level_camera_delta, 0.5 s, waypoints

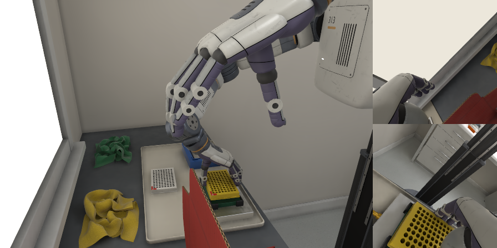R 91 466 669, 2 100 -1, 99 -2 16, 77, tips 15 4 126, 21 96 127, 4 95 126, -13 96 122, -28 95 107. L 48 114 288, 0 100 0, 100 0 2, 96, tips 15 12 123, 21 -106 124, 4 -106 125, -12 -107 122, -28 -104 102. Base. Camera 535, -1 39 92, 100 1 0

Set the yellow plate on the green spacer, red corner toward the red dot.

R502503500501496500485t500521500i500490502m500494500r501496501l500500501 L500500500 B500500500
